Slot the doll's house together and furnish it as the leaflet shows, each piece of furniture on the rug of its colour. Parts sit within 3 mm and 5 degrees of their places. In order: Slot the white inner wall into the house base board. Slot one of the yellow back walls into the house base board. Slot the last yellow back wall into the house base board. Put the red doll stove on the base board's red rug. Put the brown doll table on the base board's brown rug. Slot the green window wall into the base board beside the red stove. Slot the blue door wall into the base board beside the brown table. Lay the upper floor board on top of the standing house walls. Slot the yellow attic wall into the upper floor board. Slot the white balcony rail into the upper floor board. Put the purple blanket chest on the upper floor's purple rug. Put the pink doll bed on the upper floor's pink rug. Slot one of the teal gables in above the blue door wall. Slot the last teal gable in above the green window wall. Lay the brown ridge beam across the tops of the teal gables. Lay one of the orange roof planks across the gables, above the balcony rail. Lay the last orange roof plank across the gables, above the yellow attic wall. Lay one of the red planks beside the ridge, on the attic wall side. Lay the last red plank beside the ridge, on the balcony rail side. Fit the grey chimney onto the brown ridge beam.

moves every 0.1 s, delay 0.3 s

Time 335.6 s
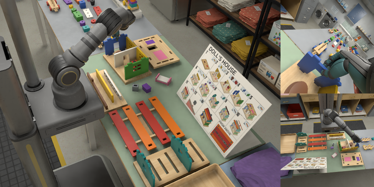C545 R468747610496600502449496586005t512530605i520548606m505548606e471666519

R501505500
R501504499
hold
hold
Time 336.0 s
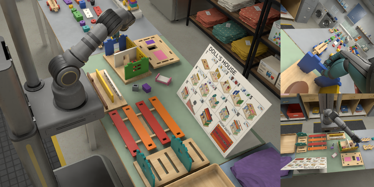C545 R468748610496600502449496586005t512530605i520548606m505548606e471666520

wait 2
R500500499t500503499i500498499m500498499
Rt501500500i500499500m500499500
Rt500499500i500501500m500501500
Rt500499500i500502500m500502500
Rt500498500i500503500m500503500
Rt500497500i500503500m500503500
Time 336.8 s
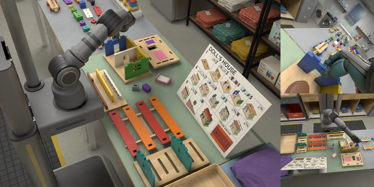C545 R468749610496600502449496586007t512529605i520548606m505549606e472667520

Rt500495500i500505500m500505500
Rt501497500m500503500
hold
Ri500501500
hold
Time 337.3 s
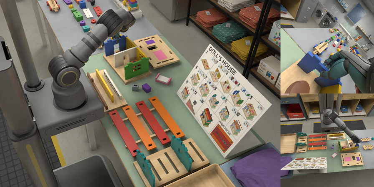C545 R468750610496600502449496586015t512525605i520553606m505553606e472667520

Rm501500499
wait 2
R501487500
R501475500
R500466499
R500466499
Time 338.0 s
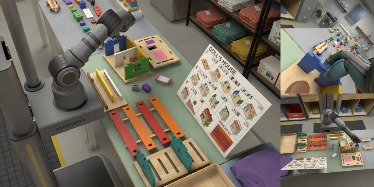C545 R468749610496600502449496586017t513525605i520555606m506554605e472667520

R500476499
R501486499
hold
hold
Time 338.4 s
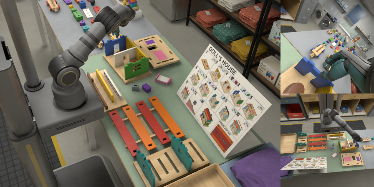C545 R468740610496600502449496586017t513525605i520555606m506554605e470663518

hold
hold
B500504500
B500516500
B499533500
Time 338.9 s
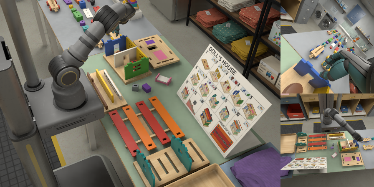C545 R468738610496600502449496586017t513525605i520555606m506554605e469661518

R498501503 B498546499
B498551499
B499548500
B499539500
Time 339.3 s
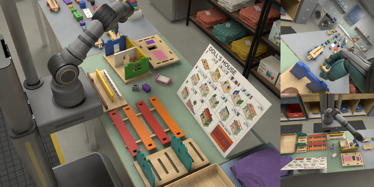C545 R466737615496600503449495586017t513525605i520555606m506554605e466661524

B500525500
hold
hold
hold
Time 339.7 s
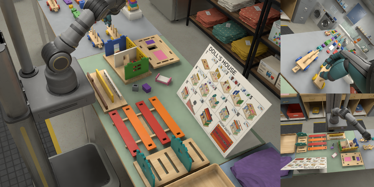C545 R455738636496600502449496586017t513525605i520555606m506554605e455661543

hold
hold
hold
hold
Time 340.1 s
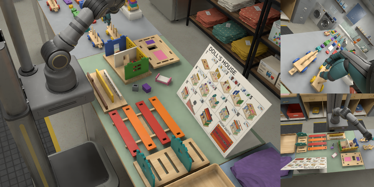C545 R455737635496600503449496586017t513525605i520555606m506554605e455661543

R508494497500505500500
R518490496500511500500t500498499i500501499m500502500
R534491492500520500500t500493499i500507499m500508500
R547497490499528500500t500487500i500512500m500513501
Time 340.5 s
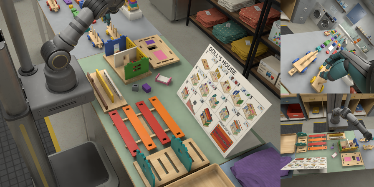C545 R454738636496600502450496586017t513525605i520555606m506554605e455661543

R557505487499534500500t500483500i500516500m500516500
R563510486499538500500t500482500i500518500m500518500
R566512486499540500500t500483500i500516500m500516500
R567513485499541499500
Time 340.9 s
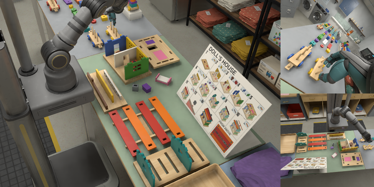C545 R468736633496600502475497597039t513514605i520565605m506566606e454658540

R567514485499541499500
R567514485499541499500
R567515486499540499500
R567515486499540499500
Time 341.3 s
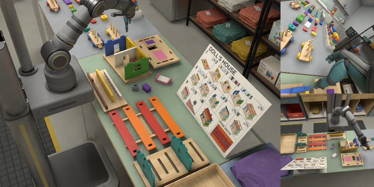C545 R489741629497600502520498598071t513497605i520581605m506581606e453658541

R567517486499541499500
R566519486499541499500
R563525487498539499500
R557530489498535498500
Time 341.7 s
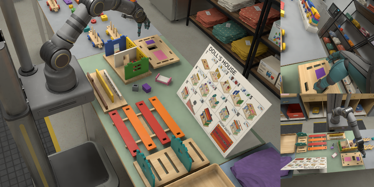C545 R511746624498600502561500579072t513497605i520581605m506582606e451663550

R541532493499525498500
R525530496499516498500
R512522498500508499500
hold
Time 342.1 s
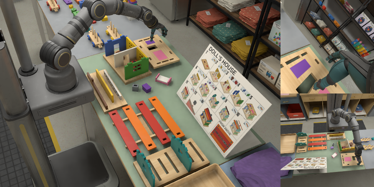C545 R530755620499600500587501549072t513497605i520581605m506582606e451678560

hold
hold
hold
R500507499
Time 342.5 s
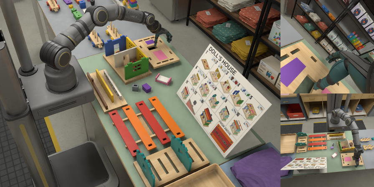C545 R533760620500600500590500543072t513497605i520581605m506582606e452684562

R500514499
R500519499
R500519499
R500513500
hold
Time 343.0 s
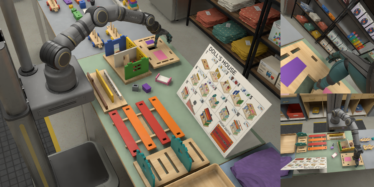C545 R533763620500600500590500543072t513497605i520581605m506582606e453686562

hold
R500501499t500502500i500498500m500498500
Rt500504500i500496500m500496500
Rt500504500i500496500
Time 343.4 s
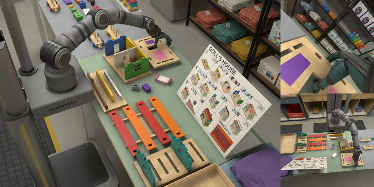C545 R533767620500600500590500543072t513497605i520581605m506582606e453689562

Rt500504500i500496500m500495500
Rt500504500i500496500m500495500
Rt500504500i500496500m500495500
Ri500496500m500495500
